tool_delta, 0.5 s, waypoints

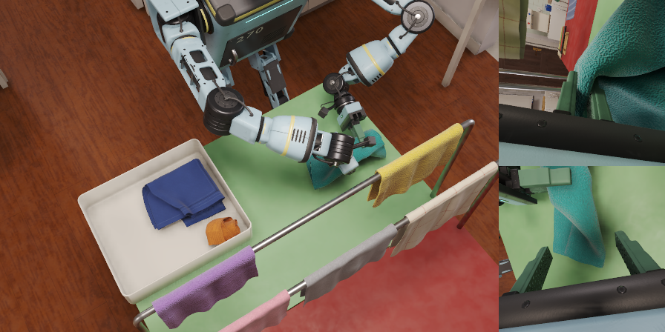R 205 1438 822, 15 91 39, 50 27 -82, 85. L 280 1492 897, 34 25 -90, -13 97 22, 14. Base. Camera 2372, -4 87 49, 100 4 0

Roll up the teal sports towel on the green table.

R499501518499496500500 L500500500500500500496 B500500500
